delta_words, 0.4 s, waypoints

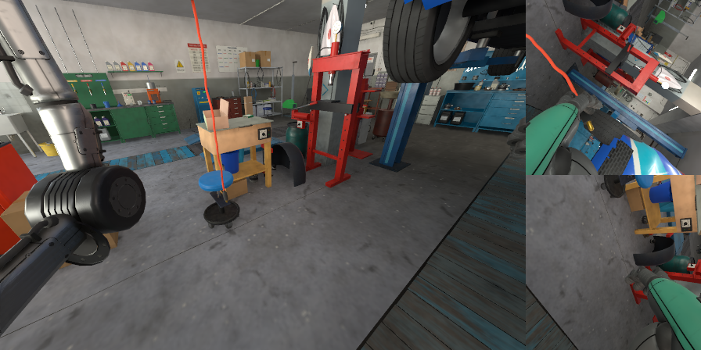R 436 93 193, 59 80 12, -55 30 78, 96, tips 15 -36 106, 21 130 107, 4 130 108, -13 131 104, -30 124 85. L -158 -245 422, 57 -65 50, -17 -69 -70, 96, tips 15 36 106, 21 -130 107, 7 -131 108, -16 -131 105, -31 -125 83. Base. Head 10 15. Camera 1242, -2 46 89, 100 4 0

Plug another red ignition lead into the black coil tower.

R right 0t501499500i500500501m500500500r500500500l499502498 L left 2 up 12 near 1 tipaway 0t500500500i501500500m477503499r525505499l499501500 B500500500
